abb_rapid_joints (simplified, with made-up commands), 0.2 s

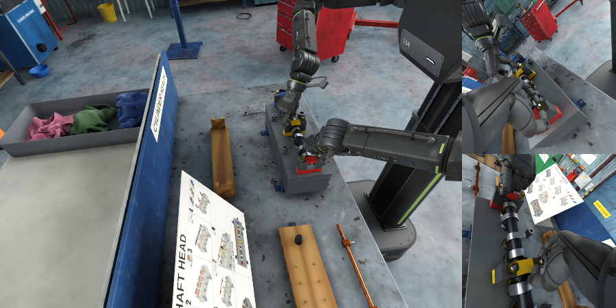R joints 88 28 -112 105 51 -42 53, 495 2 177, -2 -2 -100, 72 69 -2, 9, tips 14 24 90, 15 54 92, 6 36 53, -8 35 48, -18 35 43. L joints 79 58 -101 103 112 -50 -62, 449 180 178, 0 2 -100, 4 100 2, 8, tips 15 -24 90, 15 -54 92, 6 -37 54, -8 -34 49, -18 -34 44. Torso joints 853. Base. Camera 710 674 773, 0 -68 -73, -99 9 -9
T_ROB_R: MoveAbsJ [87.6,27.8,-112.3,104.5,51.2,-41.6,53.0], v10, fine, tool0;
T_ROB_R: g_MoveTo 8.7;
T_ROB_R: Set_thumb [14.3,24.2,89.7];
T_ROB_R: Set_index [15.0,54.4,92.1];
T_ROB_R: Set_middle [5.6,36.5,53.4];
T_ROB_R: Set_ring [-8.3,34.8,47.8];
T_ROB_R: Set_little [-17.9,34.5,43.0];
T_ROB_L: MoveAbsJ [79.3,57.8,-100.9,102.7,112.5,-49.7,-61.8], v10, fine, tool0;
T_ROB_L: g_MoveTo 8.2;
T_ROB_L: Set_thumb [15.2,-24.4,90.5];
T_ROB_L: Set_index [15.1,-53.8,91.6];
T_ROB_L: Set_middle [5.6,-36.6,53.7];
T_ROB_L: Set_ring [-8.2,-33.8,49.1];
T_ROB_L: Set_little [-18.5,-33.9,44.4];
Set_torso [853.4];
Set_base [0.0,0.0,0.0];

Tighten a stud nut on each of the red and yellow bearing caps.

T_ROB_R: MoveAbsJ [91.6,26.9,-117.0,96.1,90.0,-27.0,-2.4], v200, fine, tool0;
T_ROB_R: g_MoveTo 10.6;
T_ROB_R: Set_thumb [14.3,23.2,90.7];
T_ROB_R: Set_index [14.3,55.7,92.1];
T_ROB_R: Set_middle [5.6,36.5,58.4];
T_ROB_R: Set_ring [-8.3,33.8,50.8];
T_ROB_R: Set_little [-17.9,33.5,46.0];
T_ROB_L: MoveAbsJ [82.1,63.4,-106.3,113.7,88.5,-34.4,-19.2], v300, fine, tool0;
T_ROB_L: g_MoveTo 11.0;
T_ROB_L: Set_thumb [15.1,-22.0,90.4];
T_ROB_L: Set_index [14.1,-55.7,91.6];
T_ROB_L: Set_middle [5.6,-36.6,58.7];
T_ROB_L: Set_ring [-8.2,-33.8,52.1];
T_ROB_L: Set_little [-18.5,-33.9,47.4];
Set_torso [852.5];
Set_base [0.1,0.0,0.0];
